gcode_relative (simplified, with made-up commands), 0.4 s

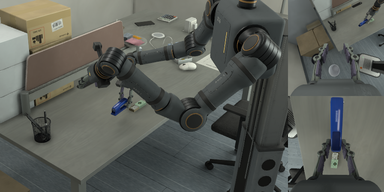R 418 -472 87, 11 10 -99, 77 -64 2, 33. L 607 83 500, 29 -67 -68, -94 -32 -9, 48. Camera 640 1387 1196, -15 -86 -49, -99 14 4

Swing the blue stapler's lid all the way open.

T1 G91 G1 X38.0 Y70.6 Z48.6 A0.5 B-1.2 C9.5 S0.0
T2 G91 G1 X0.4 Y0.0 Z-0.2
